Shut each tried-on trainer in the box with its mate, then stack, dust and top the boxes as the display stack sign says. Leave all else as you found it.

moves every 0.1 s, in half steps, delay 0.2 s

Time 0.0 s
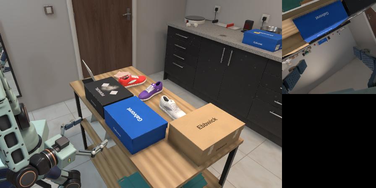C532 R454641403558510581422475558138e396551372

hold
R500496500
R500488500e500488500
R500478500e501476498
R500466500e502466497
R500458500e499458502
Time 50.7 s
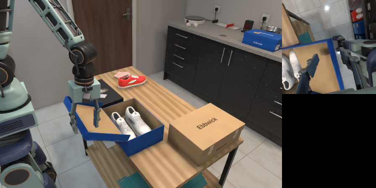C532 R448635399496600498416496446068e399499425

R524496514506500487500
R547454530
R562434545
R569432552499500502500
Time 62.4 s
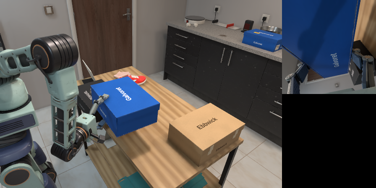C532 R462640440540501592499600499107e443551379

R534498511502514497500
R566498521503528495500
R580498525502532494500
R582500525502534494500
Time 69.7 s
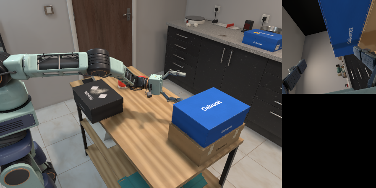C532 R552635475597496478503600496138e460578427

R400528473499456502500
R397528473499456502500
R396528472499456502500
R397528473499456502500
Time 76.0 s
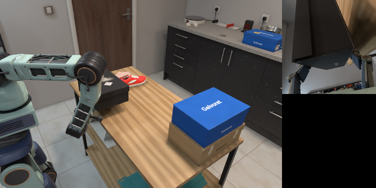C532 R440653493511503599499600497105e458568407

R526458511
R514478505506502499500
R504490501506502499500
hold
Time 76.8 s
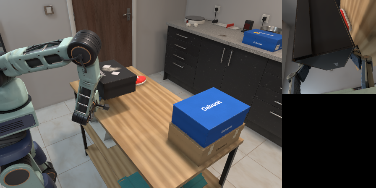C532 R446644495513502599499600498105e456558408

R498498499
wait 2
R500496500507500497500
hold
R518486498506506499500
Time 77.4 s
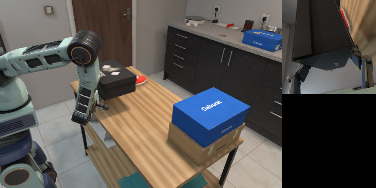C532 R446644495513502599500600498105e456558408

R552468492506518499500
R580452487507526497500
R591444485507530497500
R595442485505532496500
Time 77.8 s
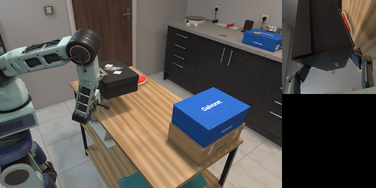C532 R453640494522502598499600498105e454553405

R592442486505532496500
R596442484506532495500
R595444482506532495500
R597448479506534495500e486466510
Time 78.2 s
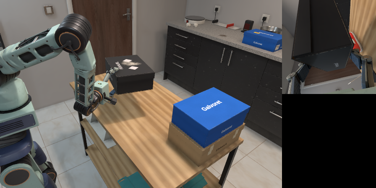C532 R476627491548502588500600498105e448542404

R594456477505532496500e489474512
R594462477506534495500e494484508
R590468472505534493500e499496509
R585476471505534493500e505502511
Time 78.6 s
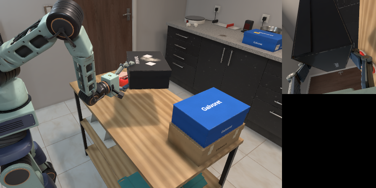C532 R494619487567502575499600498105e444534406

R584480470503534495500e508506510
R581486466503534495500
R581490463502534494500
R576496463502534494500
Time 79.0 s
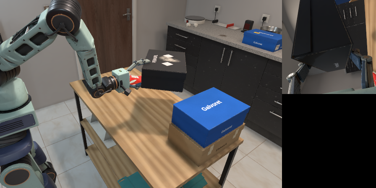C532 R515615479586501551499600499105e444533409

R574498463502534494500
R574498463502534494500
R575500462502534494500
R575498462500534493500
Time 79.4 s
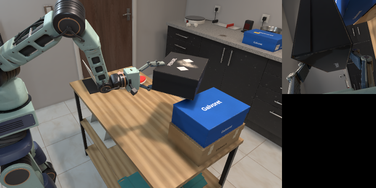C532 R530615472596501528499600498105e447537414

R572500462500534493500
R567498466500530493500
R556498471500524493500
R539496478500516493500
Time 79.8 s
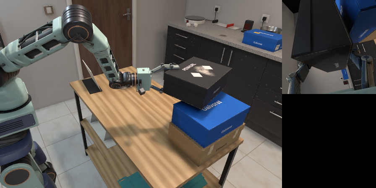C532 R546616464600501502499600499105e451544419

R517496490499508494500
hold
hold
R499494502497498493500
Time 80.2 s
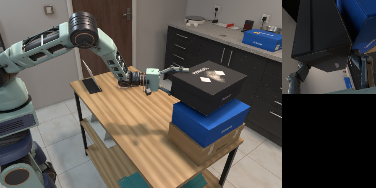C532 R553617460600500491499600499105e453547421

hold
R500496500497500493500
R498496499
R498496499497500493500
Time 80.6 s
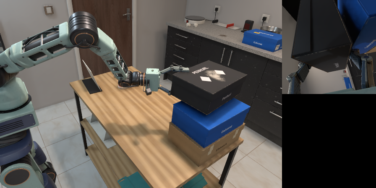C532 R553616461600500492500600498105e453548421

hold
hold
hold
R500494500
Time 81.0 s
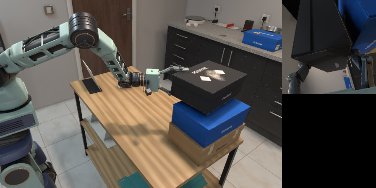C532 R553617460600499492501600497105e453548421

R500492500
hold
hold
hold
R496508499497510493500
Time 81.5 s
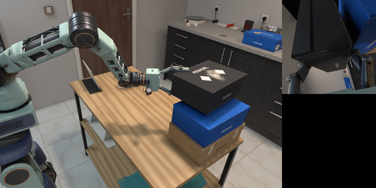C532 R553616460600499492501600497105e453548421

R493520500496518492500
R492526504496514492500
R494518501497508493500
R496514495
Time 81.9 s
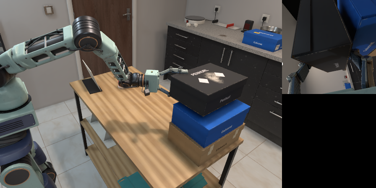C532 R552620461598497482502600495105e455553426

R498516499499500502533
hold
R498504499
hold
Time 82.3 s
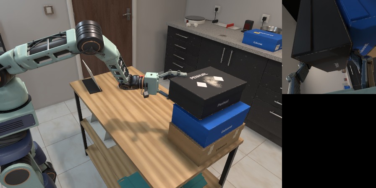C532 R552623460598498481501600495114e456555427

R497506501498500499500
hold
R500502500
hold
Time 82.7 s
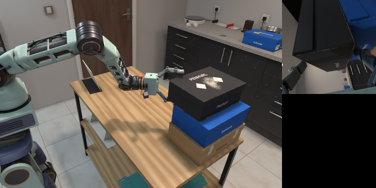C532 R551623460598496481503600494138e456556427

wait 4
R500502500
hold
hold
hold
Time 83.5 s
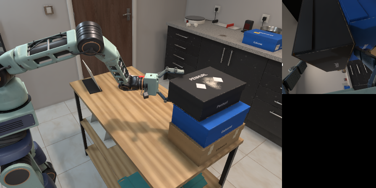C532 R551624460598496481503600494138e456557427

R492500529
R487498554
R497482564
R517464553
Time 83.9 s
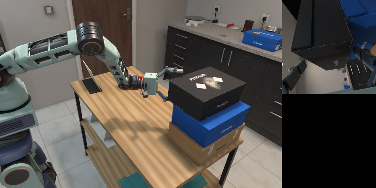C532 R550624466598496481502600494138e456557430

R532448541
R539442532
R541448518
R539460503
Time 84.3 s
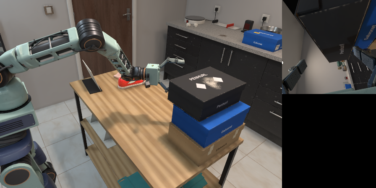C532 R557612476598496480503600494138e454555435

R536478483
R529494469
R527500460
R526500459
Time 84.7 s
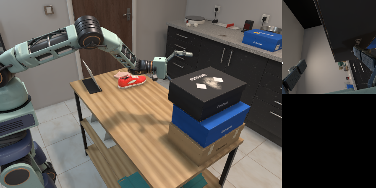C532 R563608474598497481502600494138e454553434

R522500464e504504476
R515500474
R509500487
hold
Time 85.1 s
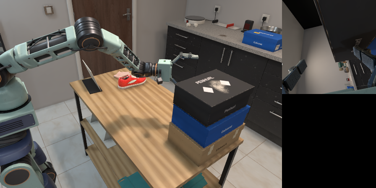C532 R568608467598497481502600494138e455554429

hold
R477492533498498499500
R452484566496496499460
R433492587487488501460
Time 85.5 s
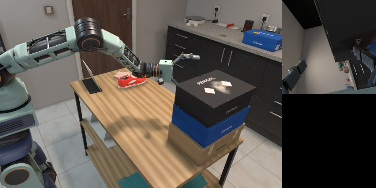C532 R567608468598496481503600494138e455553430

R430506585478482500460
R427520578471476500460
R424526579467470502464e488482518
R424528576467468502500e488482514
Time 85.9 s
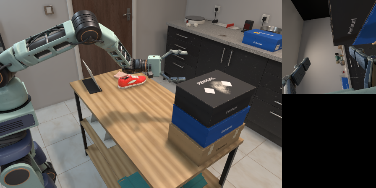C532 R551608486600495495504598480106e451548437

R425530574464468502500e486482520
R425532577463468501500
R425532577466470501500
R424532576466470501500
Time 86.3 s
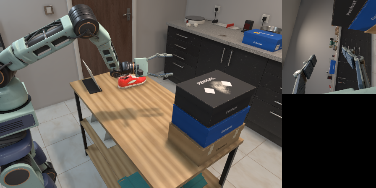C532 R535615503598498520511589456084e448544441

R424532576464468502500
R425530574466468503500
R422530575466468503500
R424530576464468502500
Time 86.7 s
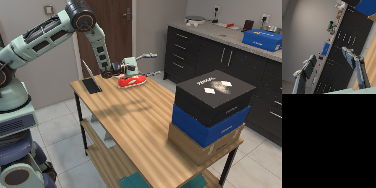C532 R518622519591507542522576439084e444540448

R424532576464470502500
R423530573466470501500e476482525
R422532575464468502500
R422532575466468503500
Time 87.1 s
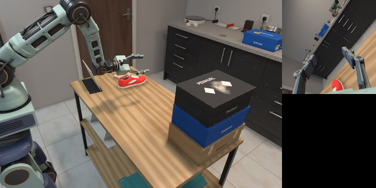C532 R501628535579521558538558428084e438536454

R422530575466468503500
R422532575464468502500
R423530573464468502500
R420532574464468502500
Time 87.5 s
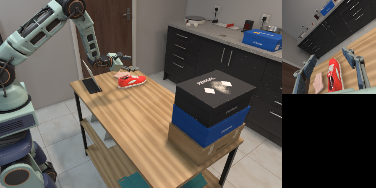C532 R482636554561541568557537426084e431532461

R423530573466468503500
R422530575466468503500
R421530572464470502500
R421532572464470502500
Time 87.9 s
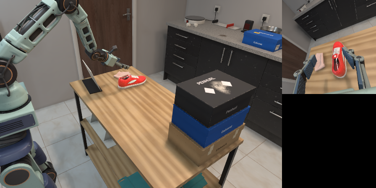C532 R467642568546557568572522434084e422530471

R420530574464468502500
R421532572464468502500
R424528569467470502500
R435524555473476501500
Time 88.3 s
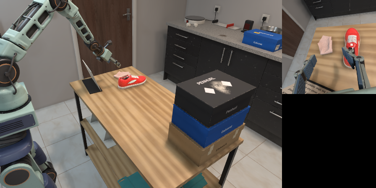C532 R450649583530575559586507449084e404533487

R454516539481482499500
R478508519490492500500
R494502505497498501500
R498502499
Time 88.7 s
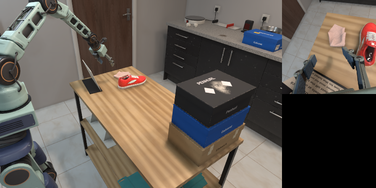C532 R440653593522584550592500460084e392540496

hold
hold
hold
B505500500
B517498500
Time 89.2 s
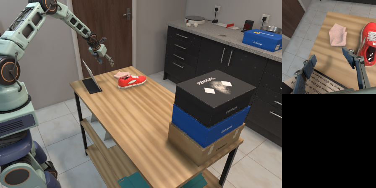C532 R440653592522584550592500461084e392540496

B532497500
B544496500
B547496500
B543496501
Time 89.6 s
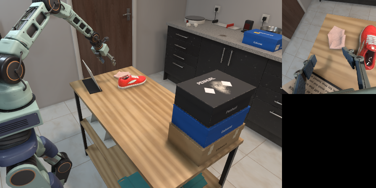C532 R448653597522583551592500460084e403540502

B530497501
B512499500
hold
hold
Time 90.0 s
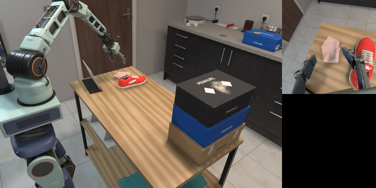C532 R462653605521584550592500461084e415540508

hold
hold
hold
hold
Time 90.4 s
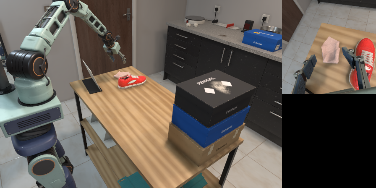C532 R461653604522584551592500461084e414540508

R501536506
R500570510499500502500
R501592513497500501500
R503588514
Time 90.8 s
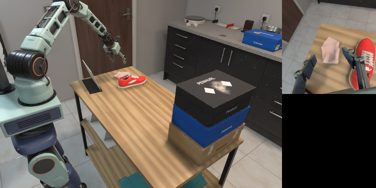C532 R461658605521584550592500461084e416545510

R503572514500498500500
R505552513
R505542513500500500500
R504540515
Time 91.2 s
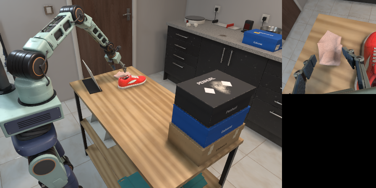C532 R462675608521584549592500461084e418559515

R505536518
R507530515500500500460
R503518509500500500460
R502506504500500500490
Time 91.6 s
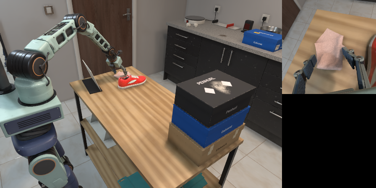C532 R463683611521585549592500461084e418568517

R502500501502500501490
R502500501502500501490
R500500500500500500490
R500500500500500500490
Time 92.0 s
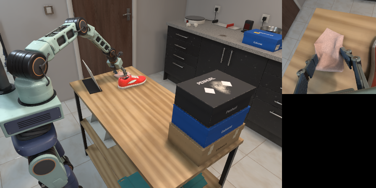C532 R464685612520585549592500461072e419569517

R500500500500500500490
R500500500500500500490
R499500502500500500490
R500500500500500500490
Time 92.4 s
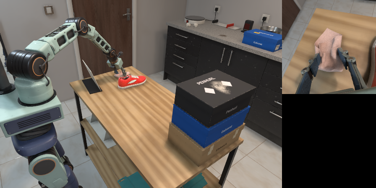C532 R464685612520585549592500461052e419569517

R500500500500500500490
R500500500500500500490
R500500500500500500490
R500500500500500500490
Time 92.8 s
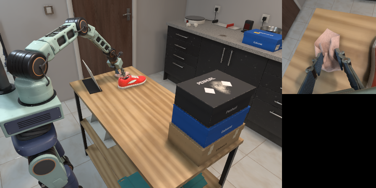C532 R464685612520585549592500461034e419570517

R500500500500500500490
R500500500500500500490
R500500500500500500491
R500500500500500500494
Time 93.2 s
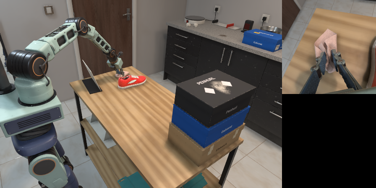C532 R464685612520585549592500461016e419569517

hold
hold
hold
hold
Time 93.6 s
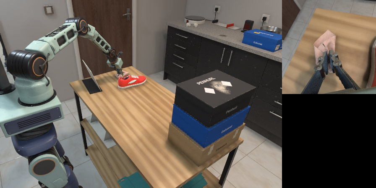C532 R464685612521585549592500461006e419569517

R498460499
R496418499
R494392498
R496392492
R504392483500504500500
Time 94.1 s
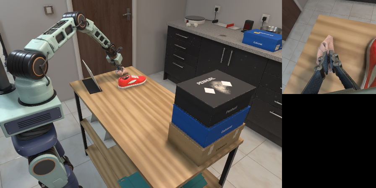C532 R463671612521584550592500461006e417558515

R513394470498506499500
R526398452498510499500
R540404435499514502500
R552416421499516502500e492426451
